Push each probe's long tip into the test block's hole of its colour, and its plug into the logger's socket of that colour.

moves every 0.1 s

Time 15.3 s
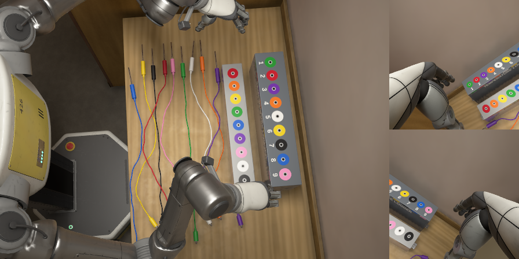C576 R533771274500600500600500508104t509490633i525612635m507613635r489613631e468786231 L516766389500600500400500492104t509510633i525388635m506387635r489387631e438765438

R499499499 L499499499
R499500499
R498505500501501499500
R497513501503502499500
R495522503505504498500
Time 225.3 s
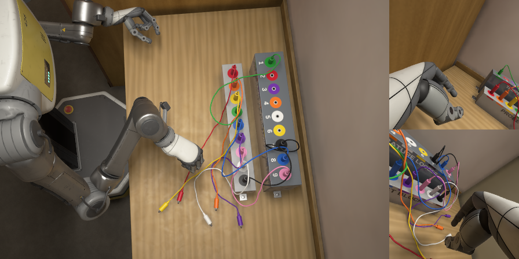C576 R493820301502595470591486461013t515530634i516571636m507547580r489544571e417819275 L462825414566551444436500424013t515470634i517429635m507453580r489456571e325813423

R472526463483502511500e456511511
R473528464484504511500e456509516
R474531465485505511500e458508520
R475533466486506512500e463506520
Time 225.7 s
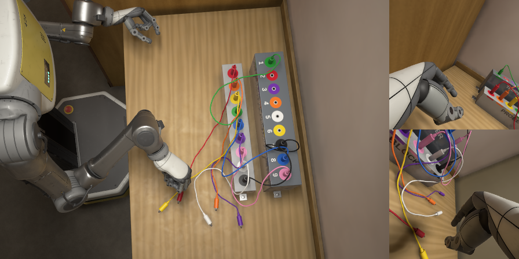C576 R482831285484586451591492458013t515530634i516571636m507547580r489544571e399823281 L462825415566551444436500424013t515470634i517429635m507453580r489456571e326813423

R476535468486507512500e473502509
R480536472488508511500e484500499
R485536477490508510500e493499496
R490533485493507507500e498500499
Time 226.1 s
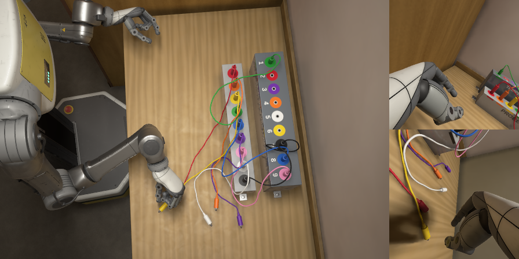C576 R474846274466573441586499450013t515530634i516571636m507547580r489544571e391824283 L462825414566551444436500424013t515470634i517429635m507453580r489456571e326814423

R494528492496504505500
R497518497
hold
hold
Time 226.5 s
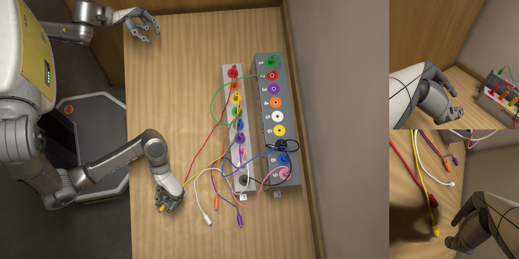C576 R473852272463570440585500447013t515530634i516571636m507547580r489544571e391824283 L462825415566551444436500423013t515470634i517429635m507453580r489456571e326814423

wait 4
R500499501
hold
hold
hold
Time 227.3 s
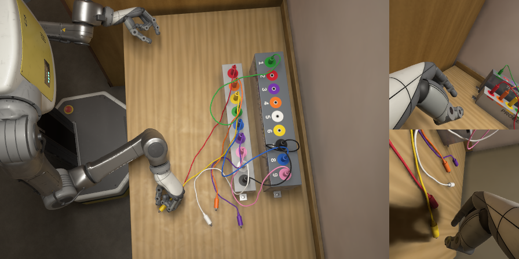C576 R473852273463571440585500448013t515530634i516571636m507547580r489544571e391824283 L462825415566551444436500423013t515470634i517429635m507453580r489456571e326814423

R498511501500503500500
R498521501500506500500
R498523500500506500500
R499518500500503499500
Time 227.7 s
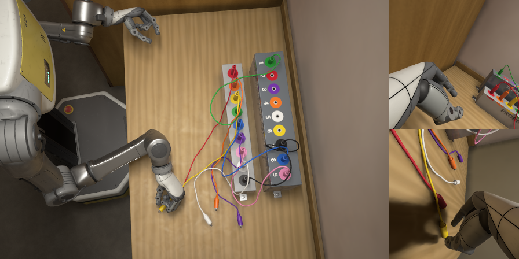C576 R472858273459570442582501442013t515530634i516571636m507547580r489544571e391824286 L462825415566551444436500423013t515470634i517429635m507453580r489456571e326814423

R499513500500501499500
R499508500
R499504500
hold
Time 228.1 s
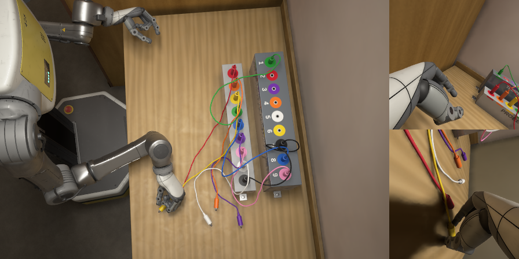C576 R472862273459571442581500442013t515530634i516571636m507547580r489544571e391824287 L462825415566550444436500423013t515470634i517429635m507453580r489456571e326814423

hold
Rt501504500i501495500
Rt501505500i501494500
Rt501506500i501493500
Rt501506499i501492499
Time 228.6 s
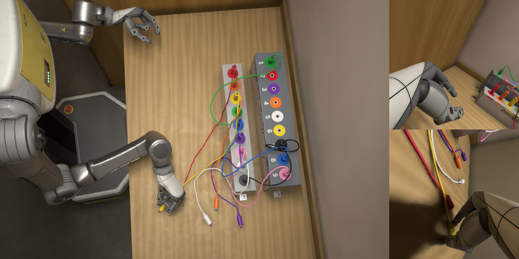C576 R472862273459571442581499442010t515532635i516569637m507547580r489544571e391824287 L462825415566550444436500423013t515470634i517429635m507453580r489456571e326814423

Rt501507499i501490499
Ri501490499
Rt501505500
Rt501504500i502489498
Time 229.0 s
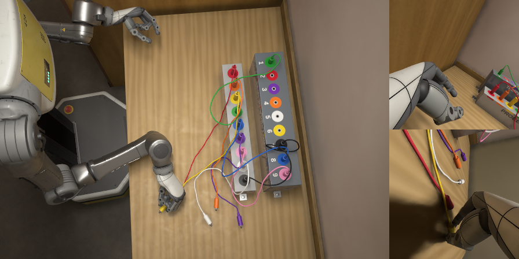C576 R472862273459571442581499442003t516537635i516566637m507547580r489544571e391824287 L462825415566550444436500423013t515470634i517429635m507453580r489456571e326814423

Rt500506498i502487496
Rt502518493i505475491m500500497r500500498
Rt503531486i507464483r500500497
Rt504533484i507461479m500500496r500500497
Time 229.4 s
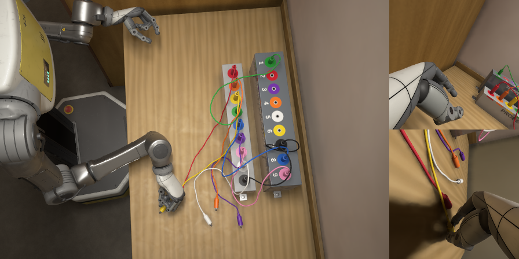C576 R472861273460571442581499442000t517539634i519564637m507547578r489544569e391824286 L461825415566550444436500424013t515470634i517429635m507453580r489456571e326814423

R499503501t504532485m500500497r500500497
R498497500t504532484i507461479m500500497r500500497
R498491499t504532485m500500497r500500497
R499484500t503530486i507464482m500500497r500501497
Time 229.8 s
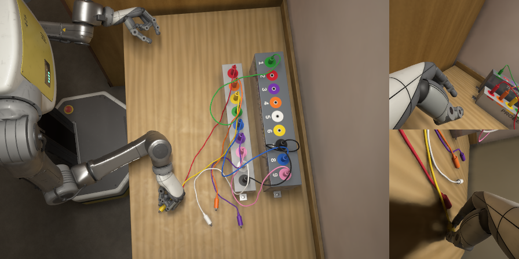C576 R472860273459571442581500442000t517539634i517563637m507547574r489544565e391824287 L462825415566551444436500423013t515470634i517429635m507453580r489456571e326814423

R500477503501499499500t501522491i505472488m500500497r500501497
R503471508501498497500t500515495i503479493m500500497r500501497e504499497
R507466514504496494500t500516495m500500497r500501497
R511465521507493490500t500520493i504477491m500500497
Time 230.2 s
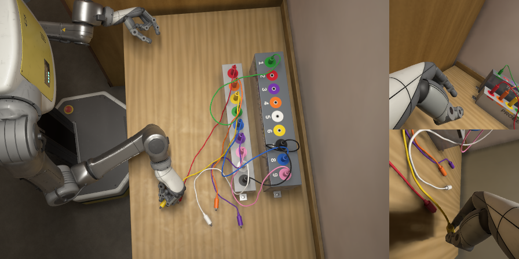C576 R475848277466576444584497445002t516536634i517562637m507547570r489546561e392824286 L462825415566551444436500424013t515470634i517429635m507453580r489456571e326814423

R514467527510491488500t501520493i504479492m500501497r500501498
R516470530512491487500t501522492i504478491r500501499
R519472530513493486500t501526490i505475489m500501499
R520474530514495486500t501529488i504472487
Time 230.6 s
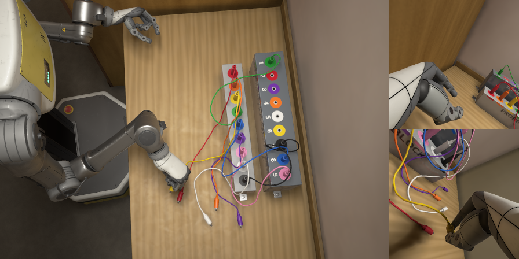C576 R482838288485587453588490454002t516536634i517561637m507548568r489547560e393825289 L462825415566550444436500423013t515470634i517429635m507453580r489456571e326814423

R521476530515497487500t502532486i506469484e512502514
R523477530516498487500t502535484i507466482
R524478529516500488500t500528488i504473487
R525479528516502488500t499520493i503481492m500501499e518500521
